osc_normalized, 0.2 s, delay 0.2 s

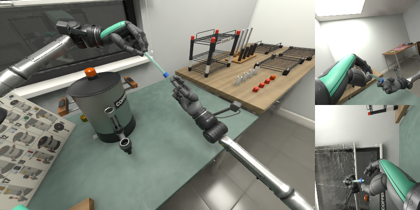R 573 110 979, -11 70 71, 95 29 -14, 30, tips 15 24 124, 24 69 126, 7 69 125, -10 40 66, -21 39 60. L 571 223 1087, 2 -73 -68, -45 60 -66, 1, tips 15 -38 124, 23 -52 125, 7 -56 125, -10 -43 56, -22 -42 51. Base. Head 20 24. Camera 208 32 1179, 71 31 -63, 33 -94 -9

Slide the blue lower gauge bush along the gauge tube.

[0.002, 0.048, 0.048, -0.003, 0.000, -0.003, 0.38, 0.000, 0.000, 0.000, 0.000, 0.000, 0.000, 0.000, 0.000, 0.000, 0.000, 0.000, 0.000, 0.000, 0.000, 0.000, 0.000, 0.000, 0.000, 0.000, 0.000, 0.000, 1.00, 0.000, 0.000, 0.000, 0.000, 0.000, 0.000, 0.000, 0.000, 0.000, 0.000, 0.000, 0.000, 0.000, 0.000, 0.000, 0.000, 0.000, 0.000, 0.000, 0.000]
